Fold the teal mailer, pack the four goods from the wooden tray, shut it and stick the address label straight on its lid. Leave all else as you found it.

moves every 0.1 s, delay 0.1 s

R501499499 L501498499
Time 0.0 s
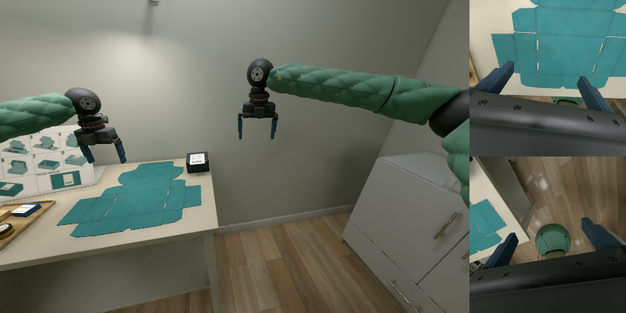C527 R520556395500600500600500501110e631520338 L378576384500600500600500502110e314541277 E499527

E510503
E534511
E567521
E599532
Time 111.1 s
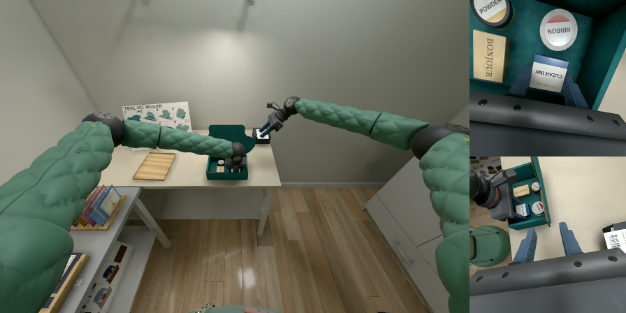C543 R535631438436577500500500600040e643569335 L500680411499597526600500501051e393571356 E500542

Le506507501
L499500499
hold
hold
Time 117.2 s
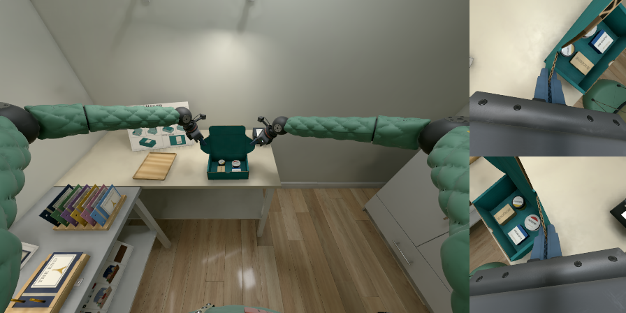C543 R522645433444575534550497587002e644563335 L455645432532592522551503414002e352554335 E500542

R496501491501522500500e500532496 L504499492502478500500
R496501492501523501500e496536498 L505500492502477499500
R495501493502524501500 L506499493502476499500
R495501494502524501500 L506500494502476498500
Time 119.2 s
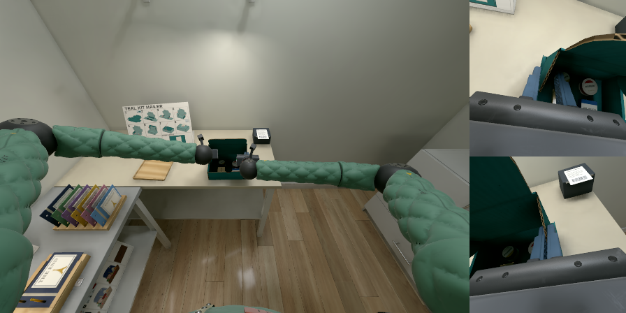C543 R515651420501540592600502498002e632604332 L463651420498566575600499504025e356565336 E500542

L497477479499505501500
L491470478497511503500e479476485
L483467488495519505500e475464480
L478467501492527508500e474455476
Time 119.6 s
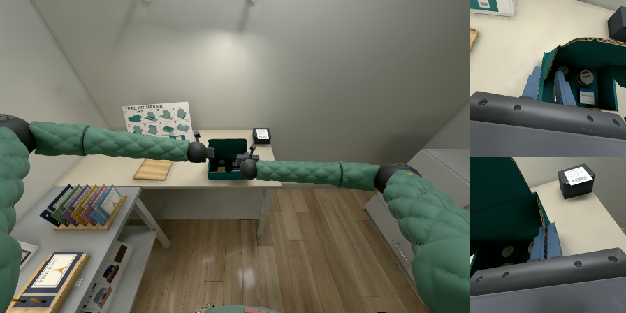C542 R515651420501539592600502498002e632604332 L460641412504568573600502493025e349560332 E500542

L481470515491530508500e484452483
L490473525492530508500e503450498
L500475529492528508500e517451510
L509478526493525507500e526458517
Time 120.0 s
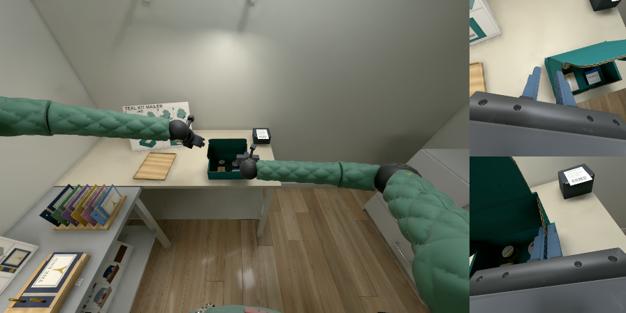C542 R516651421501540592600502498002e633604333 L454630420524577559587510451025e342540325 E500542

L514482522494523506500e530467520
L521486516494524507525e532480523
L530490510493527508500e529506526
L538496503492529508500e530525530
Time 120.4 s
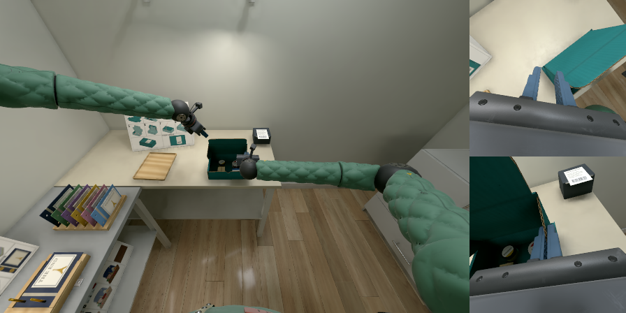C542 R515651421501539592600501498002e633604332 L461624428534585540563511423027e352524330 E500542

L541499499491530508500e535526532
L544499498491531508500e545520535
L547499497491533509500e553519537
L545499497493529508500e554517534
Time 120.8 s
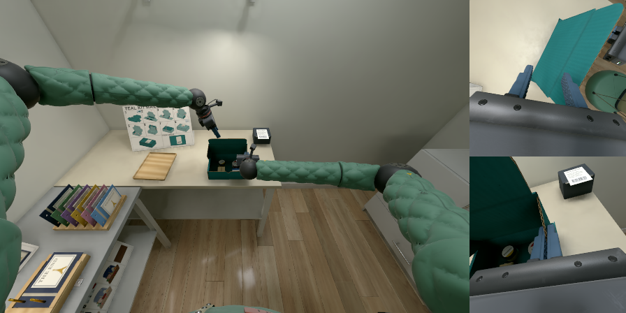C543 R515651420501539592600501498002e633604332 L479623429535593512522505402050e365531342 E500542

L542498497496516504500e546511526
L537498496499505501500e536509519
L530498496e528508514
L523499494e524507512
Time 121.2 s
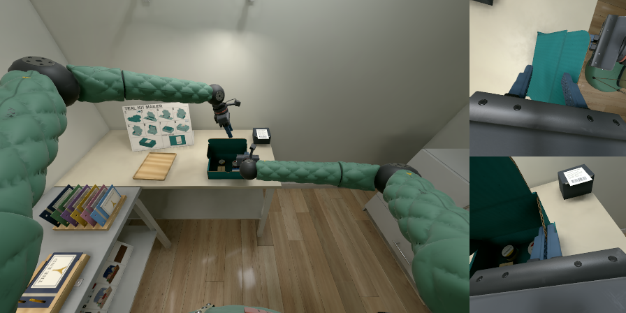C543 R515651420501539592600501498002e632604332 L495623428531595500501500400050e381533351 E500542

L511501489e512505506
L503504482500500500500
L498508480
L499511481
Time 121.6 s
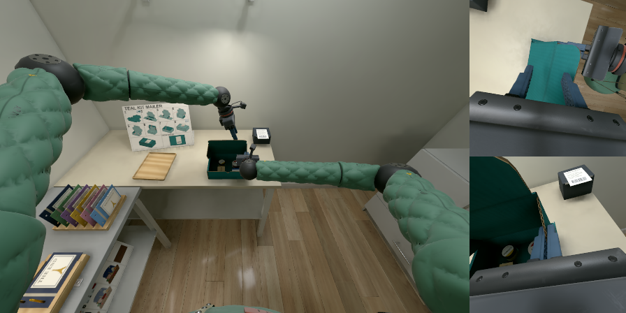C543 R515651420501538592600501498002e632604332 L500625423531595500501500400049e384532352 E500542

L499515484
L499518486498500500504
L499519491493500500500e509521507
L499519495488500500508e514525509
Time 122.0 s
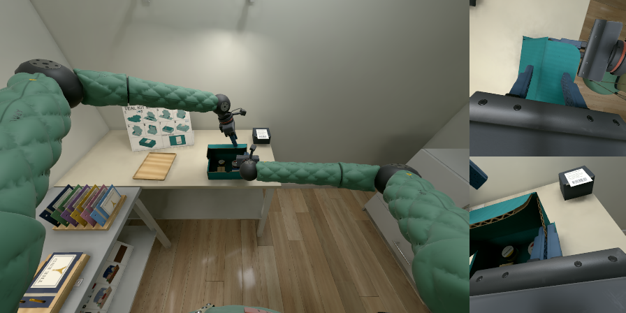C543 R515651420500538593600502499002e632604332 L500631418531595499501499400049e383535352 E500542

L500518498484500500500
L500516498485500499500
L499510499491500499500
L499504498
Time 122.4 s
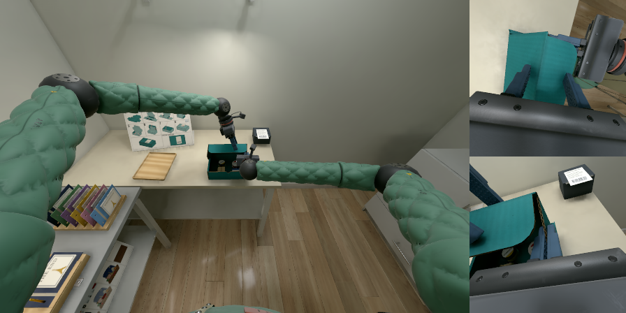C543 R515651420501539592600502498002e632604332 L500637418532593480501478402057e387543355 E500542

hold
hold
hold
R500498500500501500522
hold
